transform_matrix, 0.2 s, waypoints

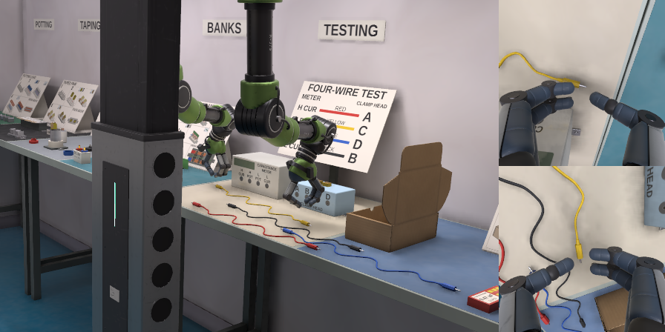R 398 -121 57, 16 1 -99, 97 -20 16, 20, tips 0 -19 129, 12 18 130, -12 18 130. L 479 393 42, -1 -6 -100, 0 100 -6, 20, tips 0 19 129, 12 -18 130, -12 -18 130. Base. Camera -957 -1302 528, 68 71 -19, 73 -68 5
right matrix: 0.192 0.967 0.164 0.398 0.980 -0.197 0.011 -0.121 0.043 0.159 -0.986 0.057; gripper: 0.020; thumb: 0.000 -0.019 0.129; index: 0.012 0.018 0.130; middle: -0.012 0.018 0.130
left matrix: -1.000 0.001 -0.006 0.479 0.001 0.998 -0.056 0.393 0.006 -0.056 -0.998 0.042; gripper: 0.020; thumb: 0.000 0.019 0.129; index: 0.012 -0.018 0.130; middle: -0.012 -0.018 0.130
base: 0.000 0.000 0.000

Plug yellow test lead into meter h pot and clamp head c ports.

right matrix: 0.174 0.982 0.073 0.400 0.985 -0.174 -0.005 -0.124 0.008 0.073 -0.997 0.031; gripper: 0.019; thumb: 0.000 -0.019 0.130
left matrix: -1.000 0.001 0.003 0.482 0.001 0.999 -0.054 0.397 -0.003 -0.054 -0.999 0.007; gripper: 0.021
